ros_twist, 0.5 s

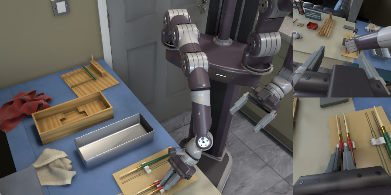R 598 50 29, 61 -34 -71, -49 -87 0, 13. L 383 232 276, 79 -40 -47, -44 -90 2, 94. Base. Camera 1156 295 971, -66 -38 -65, -50 86 0

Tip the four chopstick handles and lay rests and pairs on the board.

right_twist: {linear: {x: -0.022, y: -0.037, z: 0.088}, angular: {x: 0.01, y: -0.01, z: -0.02}}
right_gripper: {position: 0.026}
left_twist: {linear: {x: 0.000, y: 0.000, z: 0.000}, angular: {x: 0.00, y: 0.00, z: 0.00}}
left_gripper: {position: 0.094}
cmd_vel: {linear: {x: 0.000, y: 0.000}, angular: {z: 0.000}}
